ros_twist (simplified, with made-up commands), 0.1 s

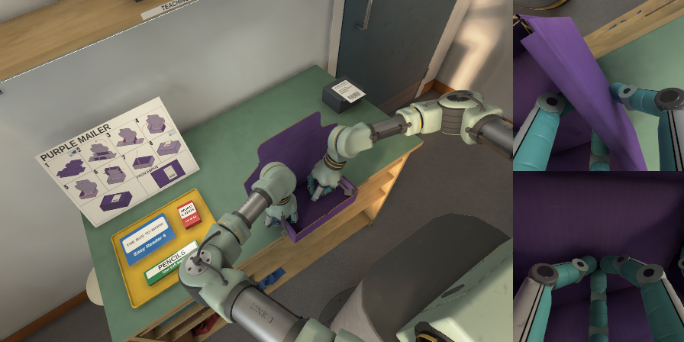R 499 -28 847, 5 34 -94, 45 83 33, 6, tips 0 -11 146, 9 5 146, -9 5 146. L 489 110 844, 0 -1 -100, -4 100 -1, 3, tips 0 20 143, 5 0 142, -4 0 141. Base. Camera 158 291 1670, 54 -21 -82, -53 -84 -13

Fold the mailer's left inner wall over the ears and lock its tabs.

right_twist: {linear: {x: -0.003, y: -0.005, z: -0.002}, angular: {x: 0.00, y: 0.00, z: 0.00}}
right_gripper: {position: 0.006}
right_thumb: {thumb_x: 0.000, thumb_y: 0.000, thumb_z: 0.000}
right_index: {index_x: 0.000, index_y: 0.000, index_z: 0.000}
right_middle: {middle_x: 0.000, middle_y: 0.000, middle_z: 0.000}
left_twist: {linear: {x: -0.004, y: -0.005, z: 0.003}, angular: {x: 0.00, y: 0.00, z: 0.00}}
left_gripper: {position: 0.026}
left_thumb: {thumb_x: 0.000, thumb_y: 0.000, thumb_z: 0.000}
left_index: {index_x: 0.000, index_y: 0.000, index_z: 0.000}
left_middle: {middle_x: 0.000, middle_y: 0.000, middle_z: 0.000}
cmd_vel: {linear: {x: 0.013, y: 0.012}, angular: {z: 0.00}}
